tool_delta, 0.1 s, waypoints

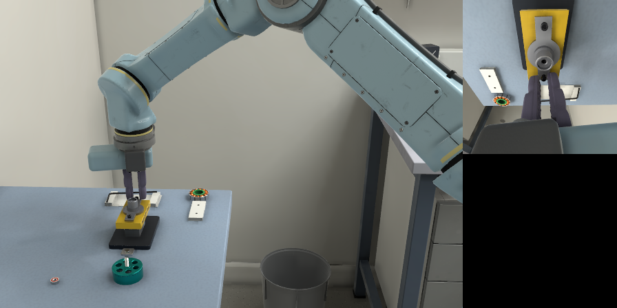R -166 435 842, 0 100 0, -99 0 -15, 10. Base. Camera 502, 0 40 92, 100 1 0

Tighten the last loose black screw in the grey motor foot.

R499500504500500502500 B500500500
